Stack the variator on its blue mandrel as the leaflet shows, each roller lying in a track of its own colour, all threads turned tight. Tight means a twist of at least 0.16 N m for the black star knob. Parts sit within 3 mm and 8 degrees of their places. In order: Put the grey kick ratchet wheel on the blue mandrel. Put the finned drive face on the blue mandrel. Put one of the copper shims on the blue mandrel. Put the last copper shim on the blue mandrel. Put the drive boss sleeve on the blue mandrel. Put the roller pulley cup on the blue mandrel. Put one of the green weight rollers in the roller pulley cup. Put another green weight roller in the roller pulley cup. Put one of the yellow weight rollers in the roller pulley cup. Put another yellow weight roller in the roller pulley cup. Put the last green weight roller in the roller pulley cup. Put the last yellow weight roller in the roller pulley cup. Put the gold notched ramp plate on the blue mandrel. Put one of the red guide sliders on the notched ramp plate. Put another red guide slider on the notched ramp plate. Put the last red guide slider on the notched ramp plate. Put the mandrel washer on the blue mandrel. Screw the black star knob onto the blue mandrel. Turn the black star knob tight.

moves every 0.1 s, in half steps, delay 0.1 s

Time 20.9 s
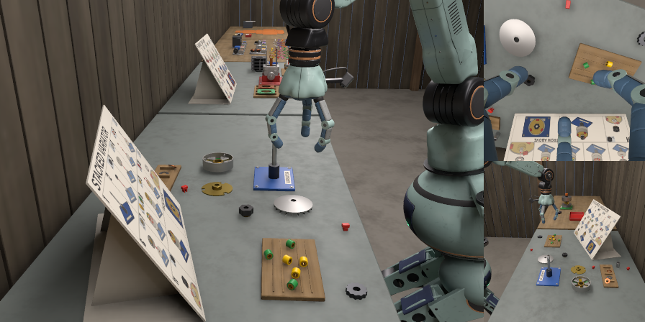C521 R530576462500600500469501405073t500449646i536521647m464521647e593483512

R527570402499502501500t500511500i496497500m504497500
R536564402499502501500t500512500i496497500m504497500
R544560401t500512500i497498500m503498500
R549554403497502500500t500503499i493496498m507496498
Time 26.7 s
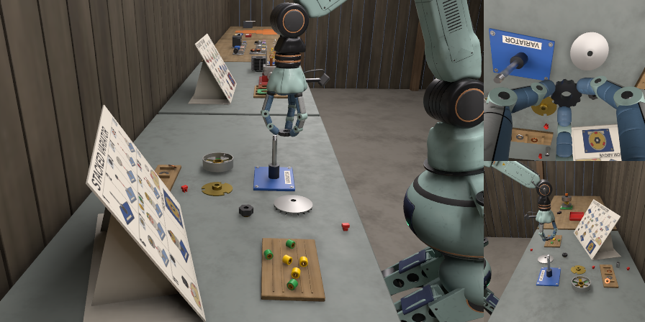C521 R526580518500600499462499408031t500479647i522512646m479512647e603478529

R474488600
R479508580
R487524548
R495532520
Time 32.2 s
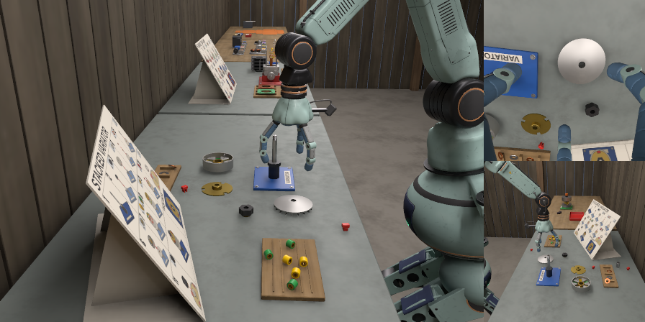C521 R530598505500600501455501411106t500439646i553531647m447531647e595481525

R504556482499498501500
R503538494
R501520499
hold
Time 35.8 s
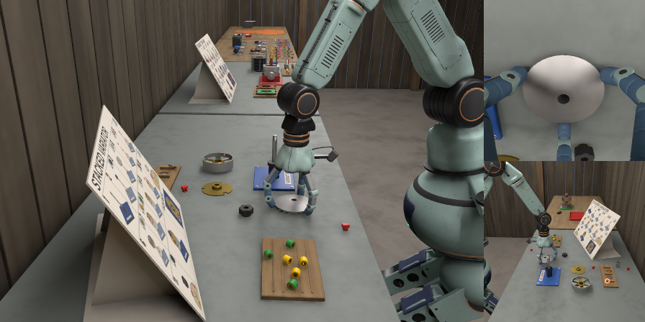C521 R531621499500600500456500410089t500446647i545526646m456525647e581490519

R482412524499502499500
R470400543499504499500
R463400556501504499500
R459402566501504499500
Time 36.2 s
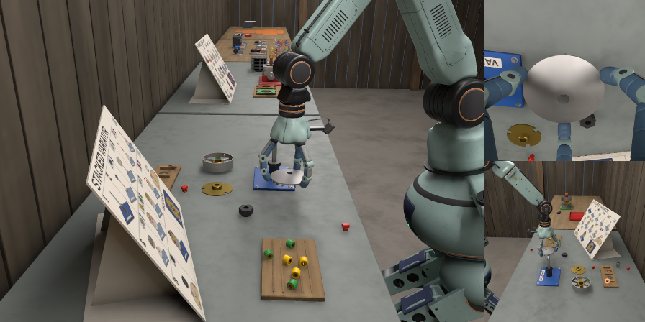C521 R528604505500600499455499411089t500446647i545526646m456525647e590484524

R458408573500506500500
R459416583500506500500
R463426591503504500500
R468442594503504500500
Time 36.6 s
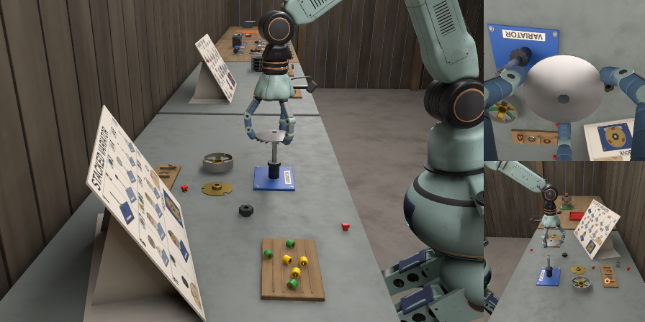C521 R518581524500600499452499413089t500446647i545526646m456525647e596481530

R474458591503504500500
R481488575500504500500
R487514554
R494530530i490496499m509494499
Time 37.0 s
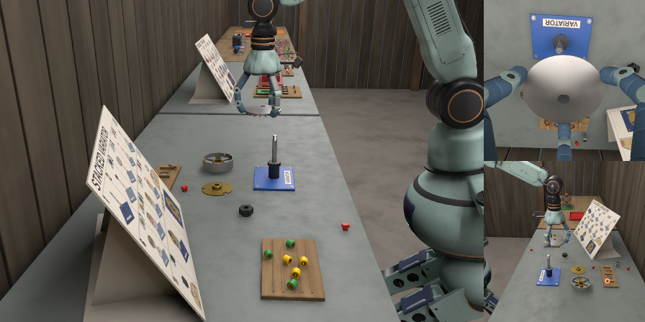C521 R513574540500600499449499414089t500446647i545526646m456525647e594482533

R497532511
R500522503
hold
hold
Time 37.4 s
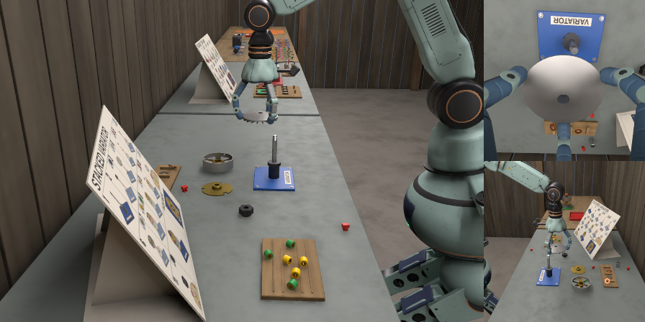C521 R512580544501600499449500414089t500446647i545526646m456525647e591483534

R501498499
R503500497
R515508493501494501500
R532518487501488501500
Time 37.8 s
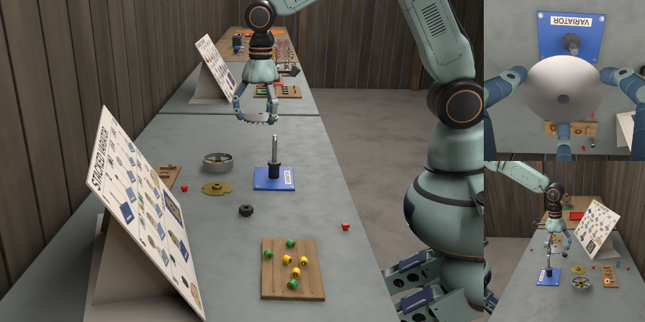C521 R513581544500600500450500414089t500446647i545526646m455525647e591483534

R542526482501482501500
R542532482501478499500
R528532488501482499500
R511528494500490500500
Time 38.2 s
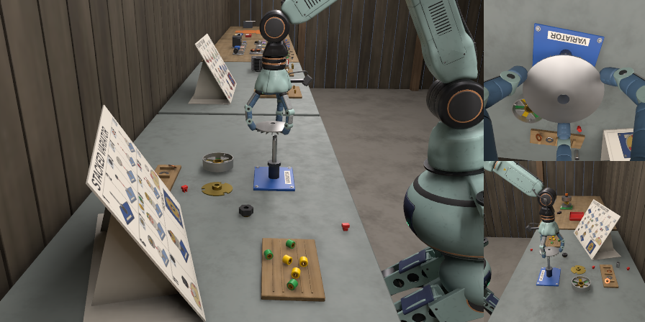C521 R522588540500600501463501407089t500446647i545526646m455525647e596481533

R504522498
R500518500m510496499
R500516500
R500516500
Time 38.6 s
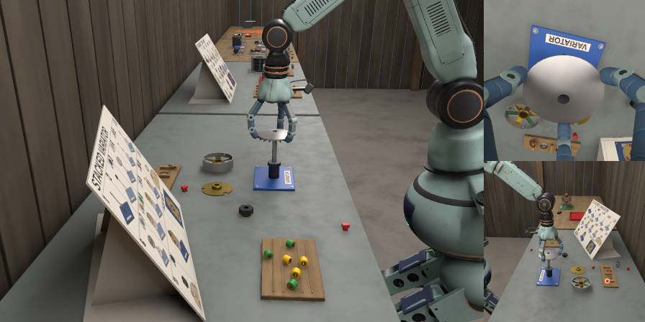C521 R522592540500600501465501406089t500446647i545526646m456525647e595482533

R500518500
R500522500
R500532500
R500542500
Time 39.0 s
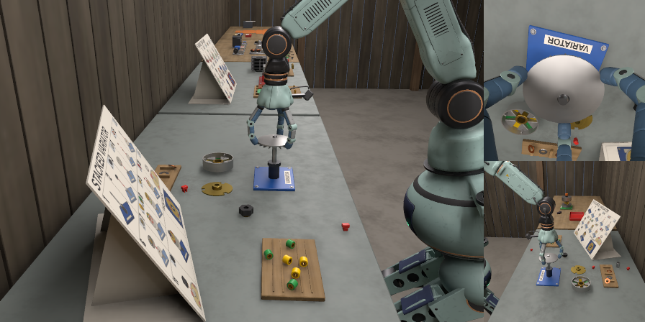C521 R522597540500600501465501407089t500446647i545526646m456525647e593483533

R500544500
R500542500
R500536500
R500526500
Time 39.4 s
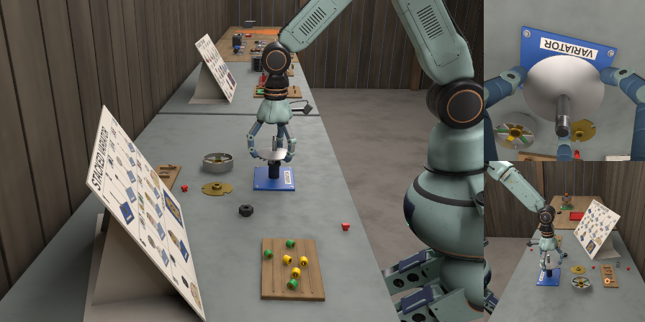C521 R522606540500600501465501407089t500446647i545526646m456525647e587485534

R500514500
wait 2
Rt500505500i493497500m507496500
Rt500502500i498499500m502499500
Rt500499500i501501500m499501500
Rt500497500i503502500m497502500
Rt500495500i504502500m496502500
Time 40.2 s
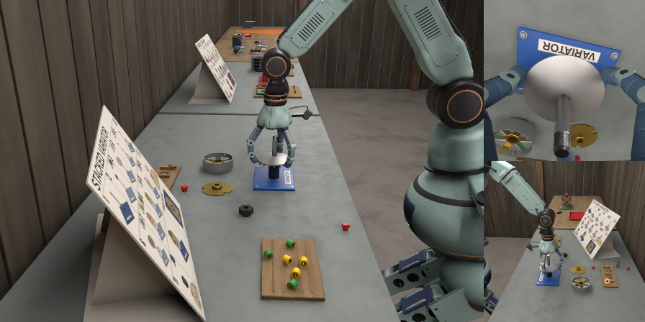C521 R522609540500600501464501407092t500445647i546527646m455526647e585487534

Rt500494500i505503500m494504500
Rt500498500i504502500m495503500
hold
Rm499500500
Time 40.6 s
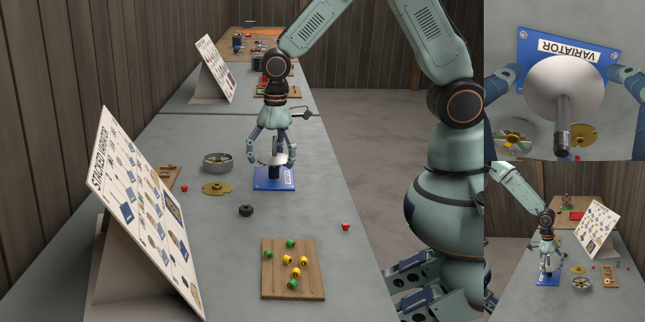C521 R522609540500600501464501407103t500440647i551530647m449530647e585487534

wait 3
R500476500
R500450500
R500428500
R500422500
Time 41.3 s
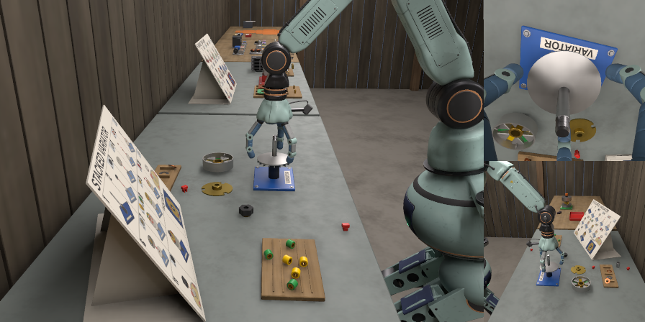C521 R522604540500600501464501407103t500441647i551530647m448530647e588485533

R500436500
R500456500
R500478500
hold
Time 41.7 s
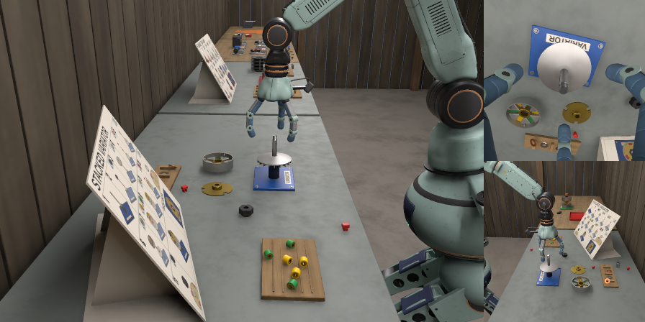C521 R522590540500600501464501407103t500441647i551530647m448530647e596481533

R500500500
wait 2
Rt500497501i503502501m497502501
Rt500489501i509505501m491506501
Rt500482500i515508500m485509500
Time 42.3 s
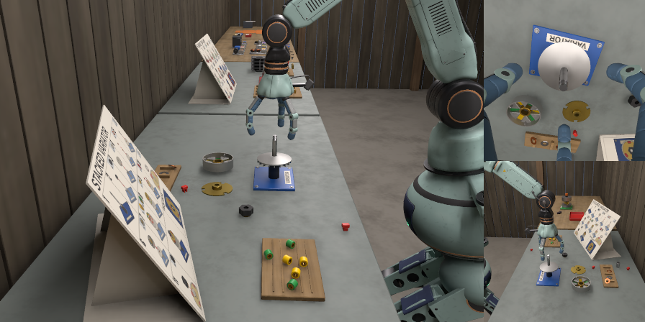C521 R522589540500600501464501407108t500438647i554531647m446531647e596481533

Rt500483499i515509499m485509499
Rt500491499
Rt500494499
Rt500497500
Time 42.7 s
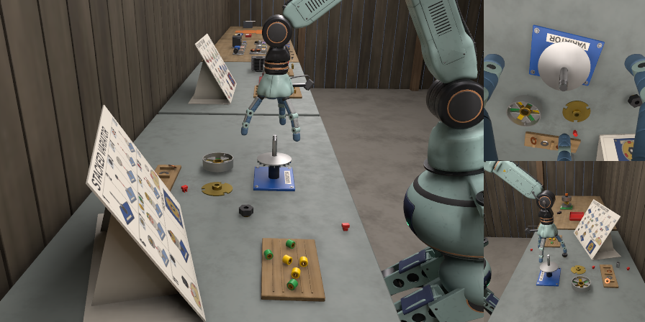C521 R522589540500600501464501407142t500420647i570541646m430541647e596481533

Rt500499500
R502500504t500507500i494496500m505497500
R503504523500502500500t500513500i489493500m510494500
R505510547500506500500t500511500i490494500m510494500
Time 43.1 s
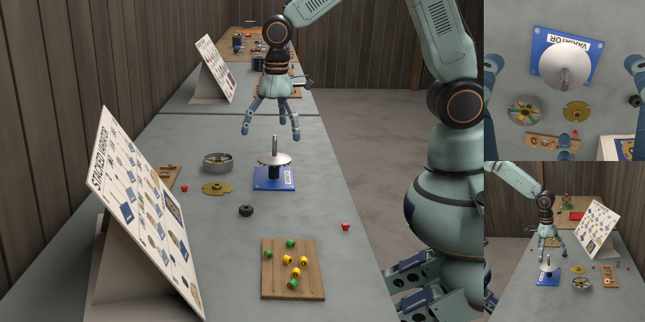C521 R522589541500600501464501407139t500422647i567539647m433539647e596481533

R506518575500510500500t500509500i490494500m509495500
R505524596500516500500t500506500i490494500m509495500
R494526605500522500500t500505500i490494500m509494500
R484526609500524500500t500505500i490494500m509494500
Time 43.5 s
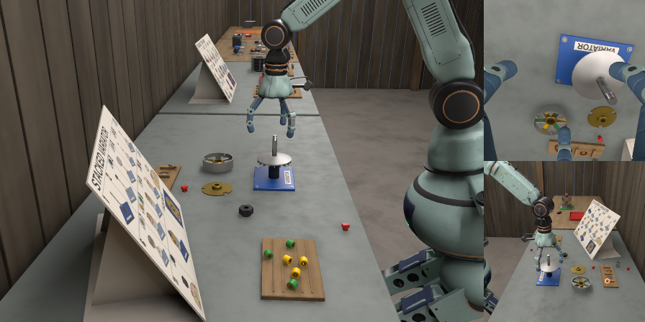C521 R523593558500600500455500410111t500434647i553531647m445532647e594482537

R473530607500526500500t500507500i490494500m509495500
R464530604503526500500t500508500i490494500m510495500
R458530601503526500500t500509499i490494496m510495499
R458530599501524501500t500509500i490494492m510494496
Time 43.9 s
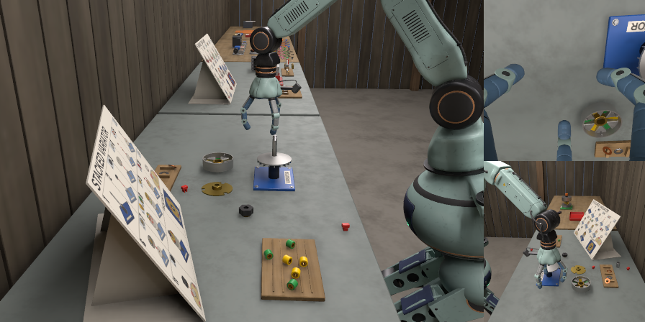C521 R517599582500600500439500421087t500443647i541524646m456525647e584490546

R461526590501518501500t500509500i488493487m510494491
R466522576501514501500t500508500i489494490m512493487
R473516554501508501500t500511493i491495494m510494490
R481510534501504501500t500512490i497499498m508495495
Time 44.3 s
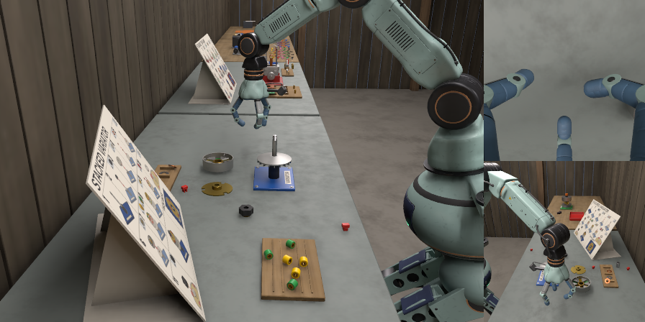C521 R509605602500600500429500430053t500457645i525515633m473516634e573503559

R492504517t500512487i498499499m503498498
R499502504t500511492i499499500m503499500
Rt500507498i499499499m502499499
Rt500498504i495497498m505497498
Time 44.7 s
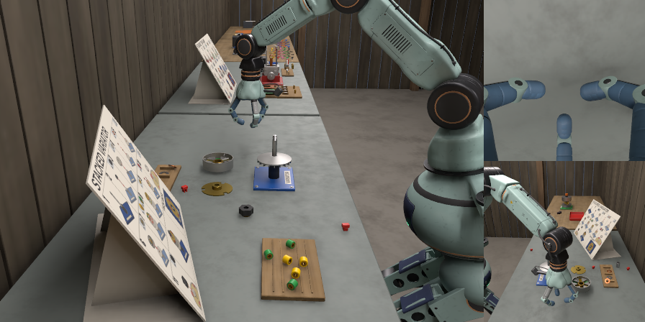C521 R508606604500600500428500430039t500471634i523513632m477514633e572504560

Rt500497502i499500500m500499500
Rt500501498m499500501 B501501501
Rt500504496i502501501m498501501 B505505505
B511512512
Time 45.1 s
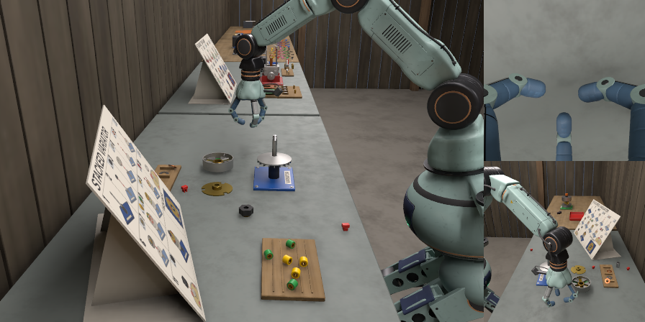C521 R507606603500600500429500430038t500470634i522513632m478512633e572504560

Rt500503499 B517519519
B522526524
B526530529
B528533531
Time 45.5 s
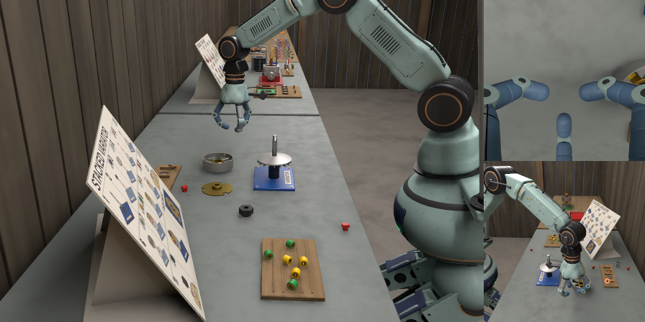C521 R493606589500600500433500426037t500473633i523513632m477513633e562504551

B530534533
B529533532
B527531530
B524528527
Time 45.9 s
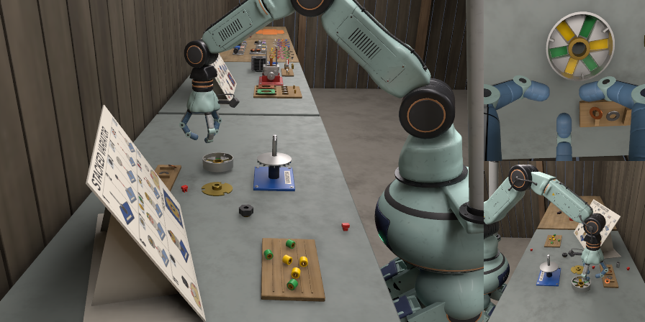C521 R469606562500600500442500419037t500474633i523513632m477513633e540504530

B519523522
B514516516
B508509509
hold
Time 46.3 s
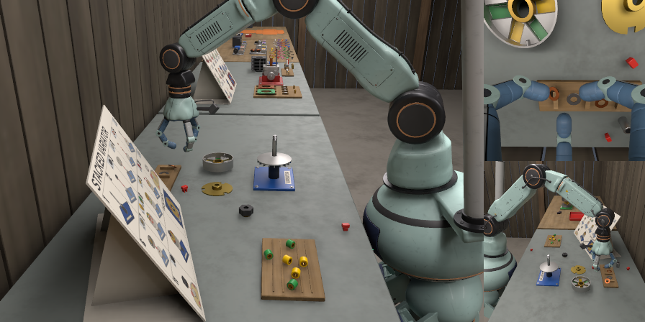C521 R459606548500600500446500416037t500474633i523513632m477513633e532504521

hold
Rt500496500i503502500m497502500 B500500500
Rt500492505i514508512m487508512
Rt500487511i511506511m489507511
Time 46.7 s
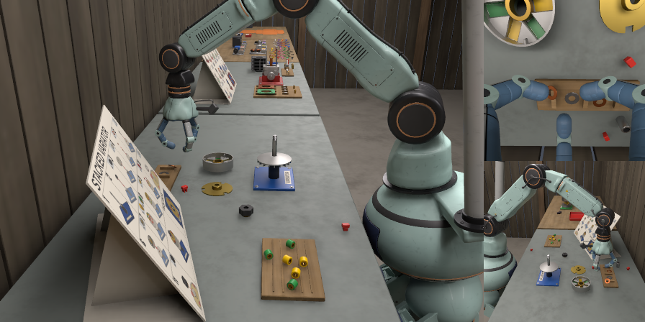C521 R459606548500600500446500416041t500471633i525514633m475514633e532504520

Rt500488511i510506509m490506509
Ri504502504
Rt500496503
Rt500499500
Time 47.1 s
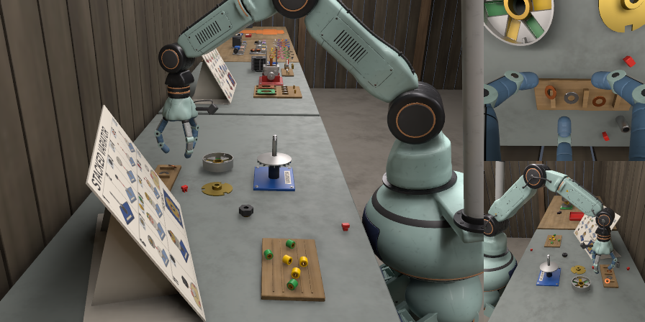C521 R459606548500600500446500416069t500458646i537521645m463521645e532504520

Rt500499500
hold
hold
R503518503
R504534507500502500500
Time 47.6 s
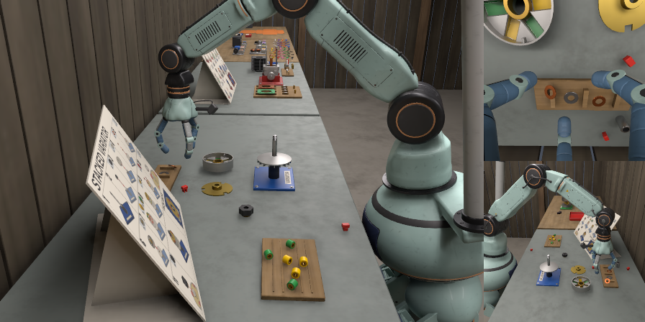C521 R459606548500600500446500416070t500457646i537521646m463522645e532504520

R504542507
R504540504
R503532503
R500524503
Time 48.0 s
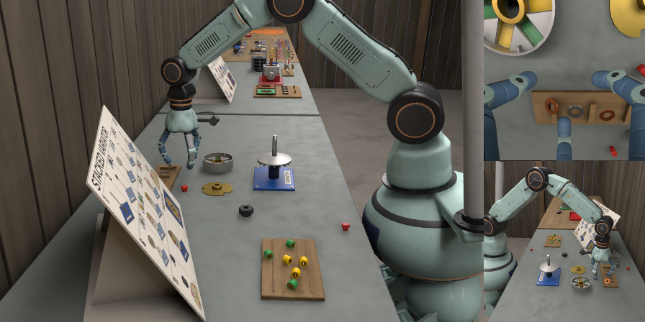C521 R460615549500600500445500416070t500457646i537521646m463522645e529507521

R502514507
R503504511
R505500513
R505500515
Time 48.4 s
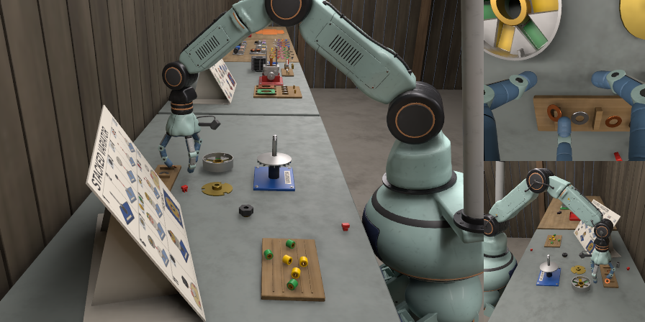C521 R460617551500600500445500416070t500457646i537521646m463522645e528508522

R505500515
R503500514
R505502513
R505504513
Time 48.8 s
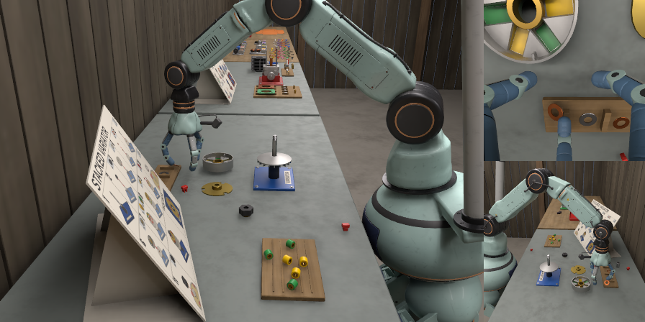C521 R461617554500600500445500416070t500457646i537521646m463522645e529509524

R503508511
R502506510
R502490510
R503474511
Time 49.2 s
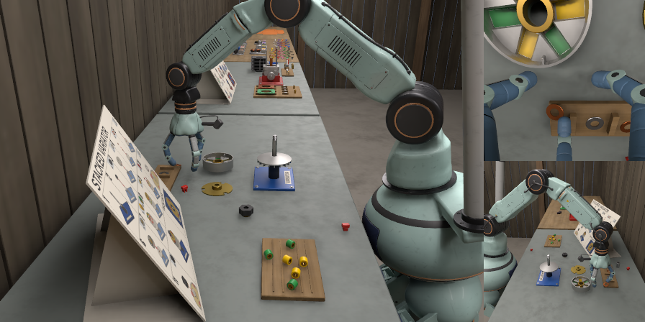C521 R462618557500600500445500416070t500457646i537521646m463522645e529509525

R503478506
R501492501
hold
hold
R485500505500498500500t500507494i490494487m511494488
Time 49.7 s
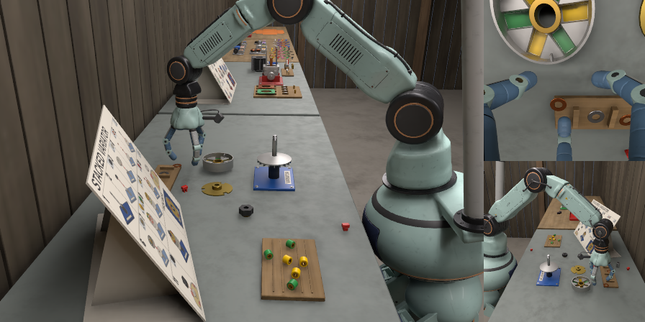C521 R463615558500600500445500416070t500457646i537521646m463522645e530508525

R468500511500494500500t500511489m511494487
R459502514500490497500t500511488i491495490m509495490
R459504514500488500500t500508493i498499497m502499497
R473510508500490500500t500505497i497499499m503498499
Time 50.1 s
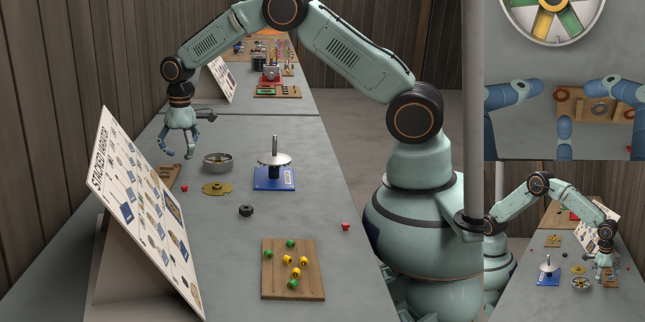C521 R456615560501600500450500413045t500469634i526515633m474515633e525514527

R489514503500494500500i499500499m501499499
R496512502t500495504i494497498m505497498
Rt500494503i498499500m502499500
Rt500504498i499499500m501500500
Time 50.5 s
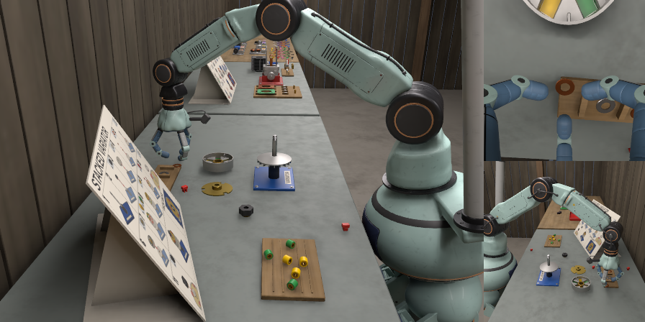C521 R453617561501600500453500412040t500471634i524514632m476514632e524517528

Rt500505497
hold
R499504499
R500518497
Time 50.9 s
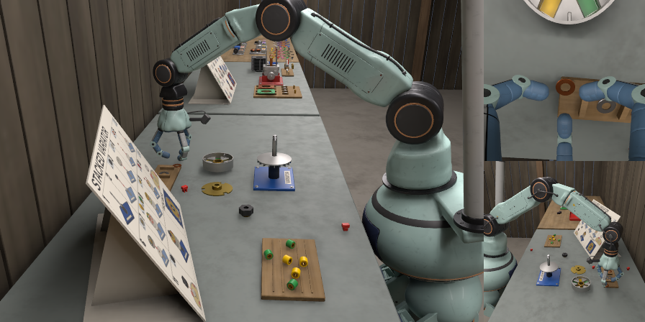C521 R453617561501600500453500412037t500473633i523513632m477514632e524517528

R501530499
R501530499
R500520500500500503500
R500510500
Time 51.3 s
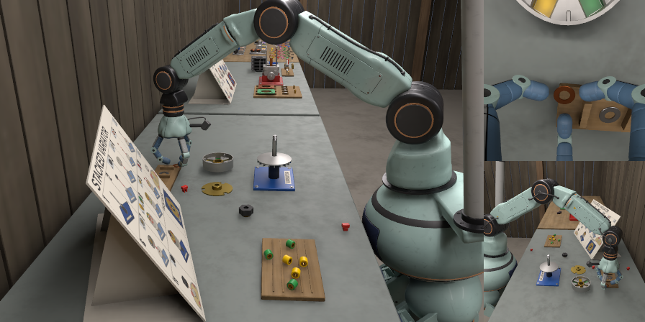C521 R453622561501600500453500412037t500473633i523513632m477514632e523519528

R500502500500500500500
hold
hold
Rt500505500i496498501m504497501
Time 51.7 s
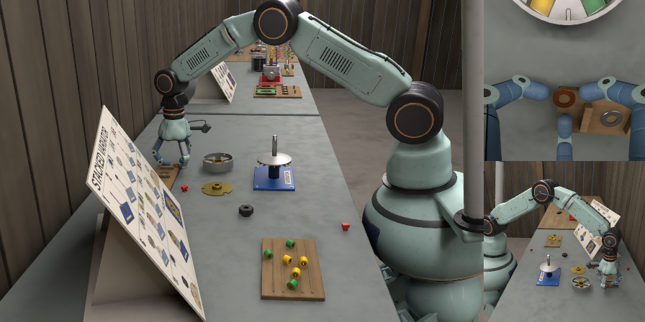C521 R453624560500600500453500412037t500473633i523513632m477514632e522519528

hold
Rt500504500i496498500m504497500
Rt500503500i495497500m505497500
Rt500503500i495497500m505497500
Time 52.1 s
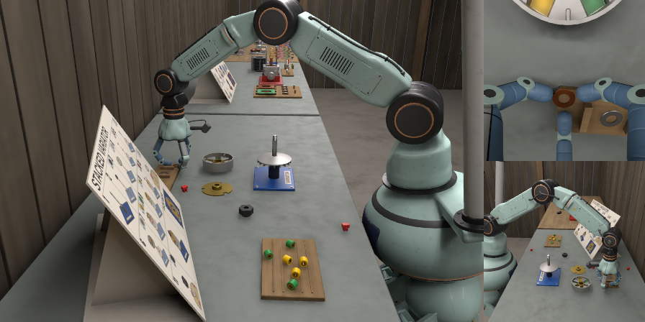C521 R453624560500600500453500412029t500478633i520511633m481511633e522519528

Rt500503500i495497500m505497500
Rt500504500i495497500m505497500
Rt500504500i495497500m505497500
Rt500501498i498499498m502499498
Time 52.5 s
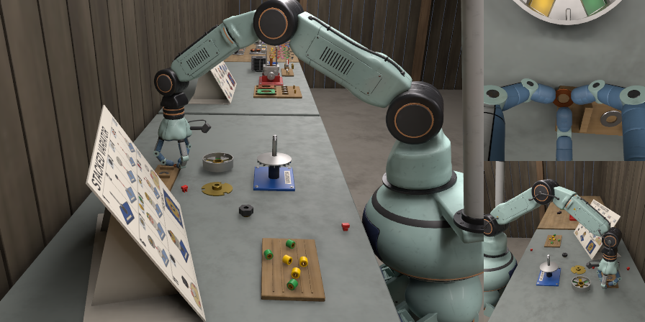C521 R453624560500600500453500412019t500481633i515508633m486508633e522519528

Rt500503497i495497496m505497496
Ri494497495m505497495
hold
Ri494497496
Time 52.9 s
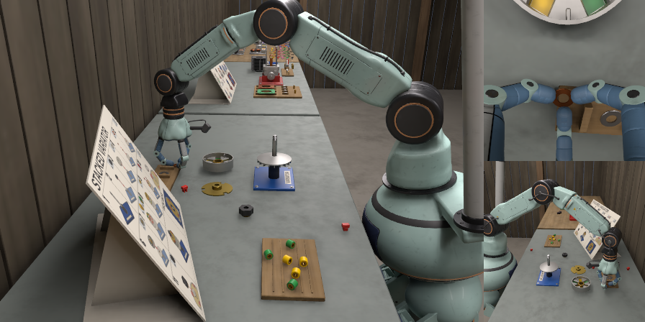C521 R453624560500600500453500412019t500481633i515508633m486508633e522519528

hold
hold
R500484500
R503464500
